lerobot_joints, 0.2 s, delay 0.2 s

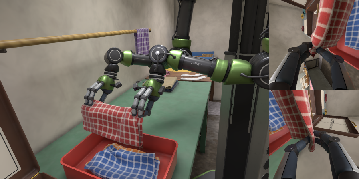R joints 5 3 102 16 -84 -37, 625 -158 266, 76 51 -41, 34 22 91, 0, tips 0 -11 147, 12 6 148, -12 7 147. L joints -47 2 103 -26 -99 75, 498 30 265, 76 50 -41, -34 -22 -91, 0, tips 0 9 145, 12 -5 147, -12 -4 147. Torso joints 782. Base. Camera 681 479 521, -35 -88 -33, -91 40 -10
{"right_j1.pos": 4.8, "right_j2.pos": 2.9, "right_j3.pos": 102.0, "right_j4.pos": 16.1, "right_j5.pos": -84.1, "right_j6.pos": -36.9, "right_grip.pos": 0, "right_thumb_x.pos": 0.0, "right_thumb_y.pos": -11.3, "right_thumb_z.pos": 146.6, "right_index_x.pos": 11.5, "right_index_y.pos": 5.7, "right_index_z.pos": 148.0, "right_middle_x.pos": -11.5, "right_middle_y.pos": 6.7, "right_middle_z.pos": 147.2, "left_j1.pos": -46.8, "left_j2.pos": 2.1, "left_j3.pos": 102.7, "left_j4.pos": -26.1, "left_j5.pos": -99.1, "left_j6.pos": 74.6, "left_grip.pos": 0, "left_thumb_x.pos": 0.0, "left_thumb_y.pos": 9.3, "left_thumb_z.pos": 144.7, "left_index_x.pos": 11.5, "left_index_y.pos": -4.7, "left_index_z.pos": 147.1, "left_middle_x.pos": -11.5, "left_middle_y.pos": -3.6, "left_middle_z.pos": 146.8, "t1.pos": 781.8, "forward.pos": 0.0, "left.pos": 0.0, "turn_left.pos": 0.0}

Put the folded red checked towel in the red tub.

{"right_j1.pos": 4.8, "right_j2.pos": 2.7, "right_j3.pos": 102.3, "right_j4.pos": 16.0, "right_j5.pos": -84.1, "right_j6.pos": -36.9, "right_grip.pos": 0, "right_thumb_x.pos": 0.0, "right_thumb_y.pos": 23.2, "right_thumb_z.pos": 124.9, "right_index_x.pos": 11.5, "right_index_y.pos": -22.8, "right_index_z.pos": 131.1, "right_middle_x.pos": -11.5, "right_middle_y.pos": -18.8, "right_middle_z.pos": 132.1, "left_j1.pos": -46.9, "left_j2.pos": 1.9, "left_j3.pos": 103.1, "left_j4.pos": -26.1, "left_j5.pos": -99.2, "left_j6.pos": 74.6, "left_grip.pos": 0, "left_thumb_x.pos": 0.0, "left_thumb_y.pos": -20.6, "left_thumb_z.pos": 126.1, "left_index_x.pos": 11.5, "left_index_y.pos": 20.6, "left_index_z.pos": 132.0, "left_middle_x.pos": -11.5, "left_middle_y.pos": 21.6, "left_middle_z.pos": 132.4, "t1.pos": 781.8, "forward.pos": 22.6, "left.pos": -22.6, "turn_left.pos": 5.5}
